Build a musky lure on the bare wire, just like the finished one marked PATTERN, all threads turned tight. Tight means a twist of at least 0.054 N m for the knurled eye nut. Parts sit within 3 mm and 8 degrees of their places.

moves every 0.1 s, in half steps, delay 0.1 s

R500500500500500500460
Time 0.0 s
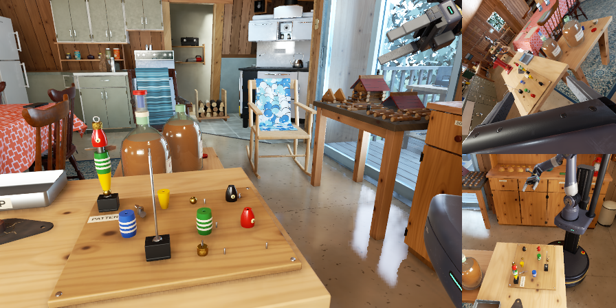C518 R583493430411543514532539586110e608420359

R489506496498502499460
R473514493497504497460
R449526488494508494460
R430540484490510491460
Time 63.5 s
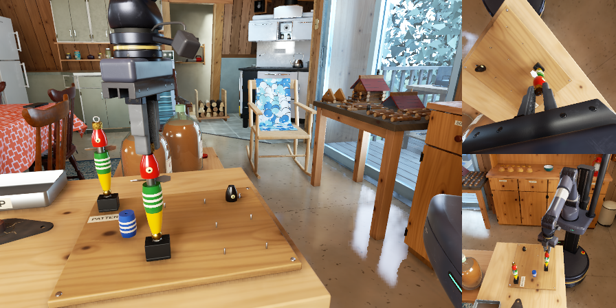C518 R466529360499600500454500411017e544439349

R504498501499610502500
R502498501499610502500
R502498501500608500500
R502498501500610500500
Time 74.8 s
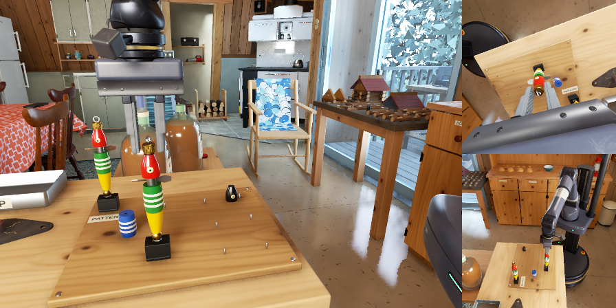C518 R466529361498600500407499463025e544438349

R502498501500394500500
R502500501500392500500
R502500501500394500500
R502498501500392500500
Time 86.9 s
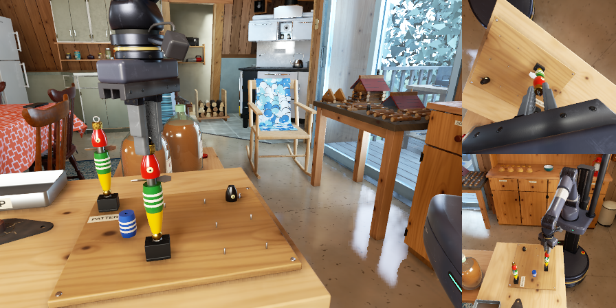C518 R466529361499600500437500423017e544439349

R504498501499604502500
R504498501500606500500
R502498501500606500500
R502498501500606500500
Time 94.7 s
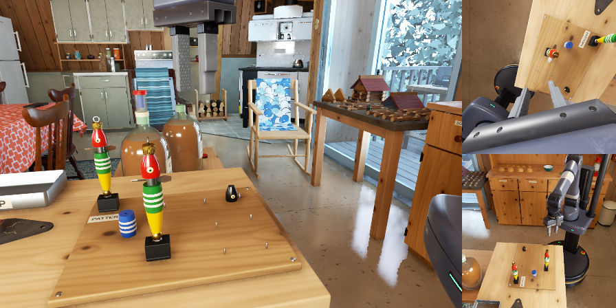C518 R487506358498600500429499570040e569424346

hold
hold
hold
hold
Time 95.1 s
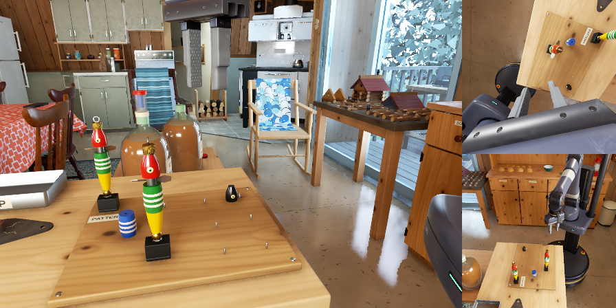C518 R489506357499600500429499570040e570424346

hold
hold
hold
hold
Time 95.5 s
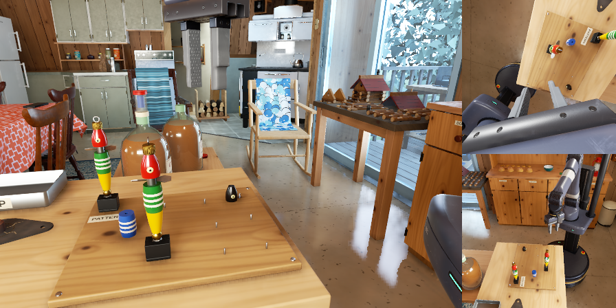C518 R489506357499600500429499570040e570424346

hold
hold
hold
hold
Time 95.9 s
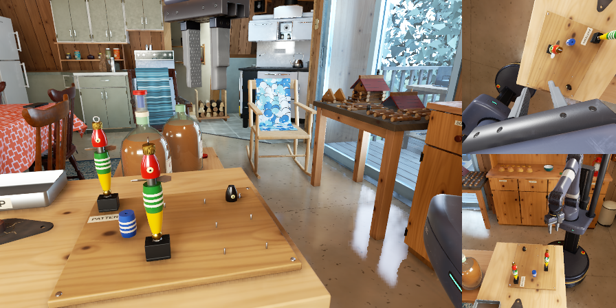C518 R489506357499600500429499570040e570424346

done
